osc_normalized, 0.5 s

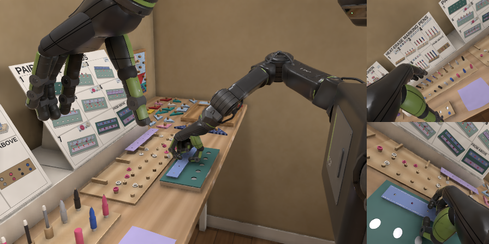R 470 -179 15, 0 14 -99, 100 -5 0, 10, tips 17 30 106, 18 64 108, 6 45 63, -10 44 56, -22 42 51. L 424 285 327, 0 0 -100, -100 0 0, 96, tips 15 12 123, 21 -106 124, 4 -106 125, -13 -107 122, -28 -104 102. Base. Camera 214 566 435, 31 -89 -34, -94 -33 0

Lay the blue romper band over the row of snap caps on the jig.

[0.003, -0.003, -0.021, 0.000, 0.000, 0.000, 1.00, 0.000, 0.000, 0.000, 0.000, 0.000, 0.000, 0.000, 0.000, 0.000, 0.000, 0.000, 0.000, 0.000, 0.000, 0.000, 0.000, 0.000, 0.000, 0.000, 0.000, 0.000, -1.00, 0.000, 0.000, 0.000, 0.000, 0.000, 0.000, 0.000, 0.000, 0.000, 0.000, 0.000, 0.000, 0.000, 0.000, 0.000, 0.000, 0.000, 0.000]
